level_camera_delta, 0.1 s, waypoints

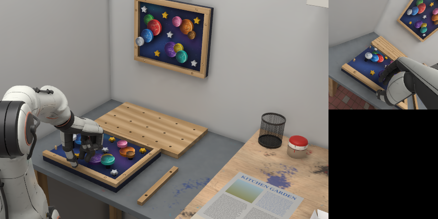R -249 820 1229, 0 100 -1, 53 1 85, 25, tips 21 43 177, 33 89 178, 9 89 178, -14 56 91, -31 56 83. Base. Camera 886, 2 46 89, 100 -3 0

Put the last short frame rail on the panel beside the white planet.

R531474496499483501499t500501500i500499501m500500500r500501503l501500502 B500500500
